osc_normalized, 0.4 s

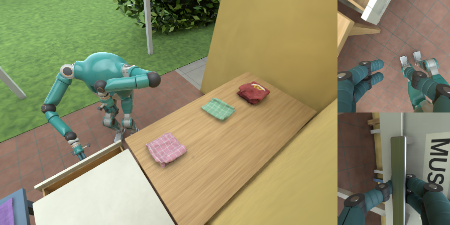R 660 -22 659, 66 60 -45, 33 30 89, 0, tips 0 -3 142, 12 4 142, -12 3 142. L 398 145 929, 1 0 -100, -33 -94 0, 32, tips 0 25 145, 12 -24 146, -12 -24 146. Base. Camera 1075 551 1763, -65 -2 -76, -5 100 2

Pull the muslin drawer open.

[-0.150, -0.122, -0.001, 0.000, 0.000, 0.000, 1.00, 0.000, 0.000, 0.000, 0.000, 0.000, 0.000, 0.000, 0.000, 0.000, 0.000, 0.000, 0.000, 0.000, 0.000, 0.000, 0.49, 0.000, 0.000, 0.000, 0.000, 0.000, 0.000, 0.000, 0.000, 0.000, 0.000, 0.000, 0.000]
